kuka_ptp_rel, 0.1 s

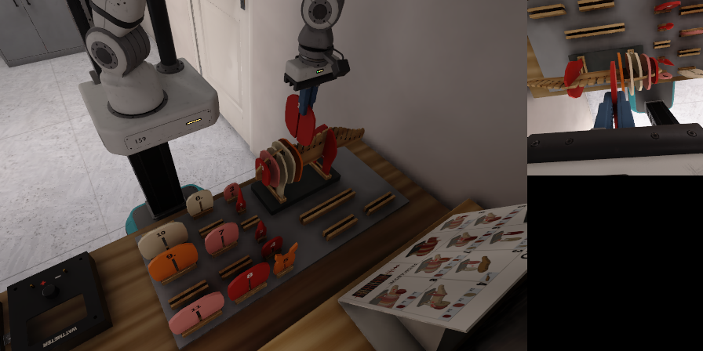R joints -40 20 111 -1 49 43, 426 306 1085, 0 -1 -100, -5 -100 1, 5. Torso joints 591. Base. Camera 853 -107 1495, -55 38 -74, 55 84 3

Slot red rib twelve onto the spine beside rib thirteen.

PTP_REL {A1 -0.20, A2 0.56, A3 -0.23, A4 -0.18, A5 -0.07, A6 -0.06}
GRIP(0.0)
